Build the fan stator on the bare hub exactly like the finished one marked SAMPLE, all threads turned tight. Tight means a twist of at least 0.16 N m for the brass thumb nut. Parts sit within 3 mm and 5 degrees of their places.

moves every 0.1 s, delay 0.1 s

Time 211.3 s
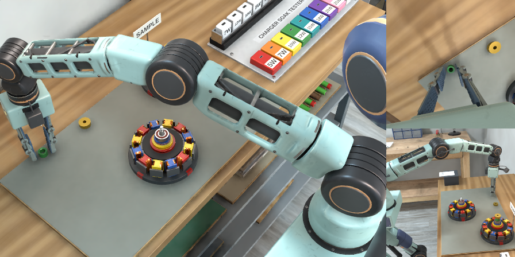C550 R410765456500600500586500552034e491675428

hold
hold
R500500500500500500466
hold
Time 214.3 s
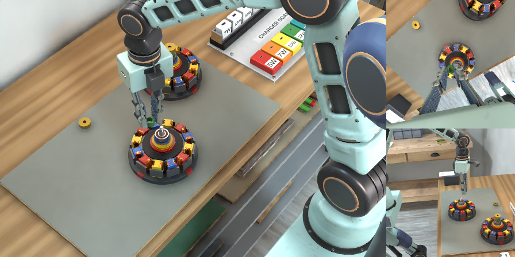C550 R476735454500600500586500551021e542621417

R509504500
R503506500
hold
hold
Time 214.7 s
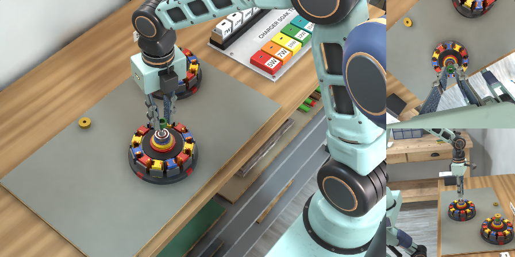C550 R481736454500600500586500551021e545620415

hold
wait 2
R499501500
R499502500500501501500
R499503500
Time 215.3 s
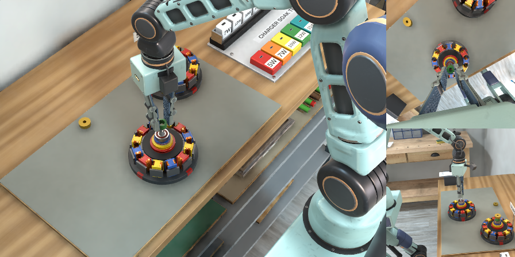C550 R481737454500600500586500551021e544620416

R500504500
R499505500
R499505500
R500505500
